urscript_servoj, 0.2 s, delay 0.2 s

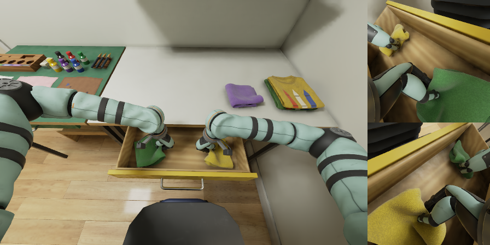R joints 66 48 -65 117 95 -97 20, 407 -109 700, 0 -46 -89, 0 89 -46, 9, tips 13 18 105, 18 39 105, 3 39 106. L joints 95 50 -98 113 100 -63 5, 418 99 697, 0 44 -90, 11 89 43, 5, tips 13 -20 105, 18 -38 104, 3 -37 105. Torso joints 133. Base. Head 0 41. Camera 219 0 1224, 54 0 -84, 0 -100 0
servoj([1.1575, 0.8325, -1.1348, 2.0502, 1.6549, -1.6940, 0.3466]) # right
rq_move(226) # right
set_thumb([0.013, 0.018, 0.105]) # right
set_index([0.018, 0.039, 0.105]) # right
set_middle([0.003, 0.039, 0.106]) # right
servoj([1.6592, 0.8665, -1.7187, 1.9638, 1.7381, -1.0924, 0.0863]) # left
rq_move(238) # left
set_thumb([0.013, -0.020, 0.105]) # left
set_index([0.018, -0.038, 0.104]) # left
set_middle([0.003, -0.037, 0.105]) # left
set_torso([0.133])
set_base([0.000, 0.000, 0.0000])
set_head([0.0014, 0.7219])

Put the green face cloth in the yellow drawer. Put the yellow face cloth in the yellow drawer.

servoj([1.1386, 0.8875, -1.1244, 2.0684, 1.6626, -1.6834, 0.3078]) # right
rq_move(255) # right
set_thumb([0.016, 0.053, 0.092]) # right
set_index([0.015, 0.020, 0.093]) # right
set_middle([0.005, 0.028, 0.099]) # right
servoj([1.6586, 0.8571, -1.7141, 1.9593, 1.7359, -1.0866, 0.0978]) # left
rq_move(255) # left
set_thumb([0.017, -0.054, 0.092]) # left
set_index([0.015, -0.020, 0.094]) # left
set_middle([0.004, -0.029, 0.099]) # left
set_head([-0.0003, 0.7216])
